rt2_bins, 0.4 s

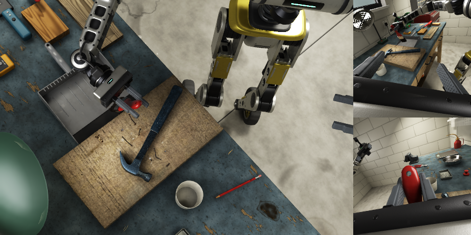R 456 -444 242, 58 81 -3, 81 -58 -8, 30. L 430 93 312, -23 -95 -21, -86 30 -40, 110. Camera 888 -465 1330, -36 11 -93, -6 99 14

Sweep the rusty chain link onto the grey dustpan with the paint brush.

0 203 111 130 120 118 102 254 128 128 128 128 128 128 0
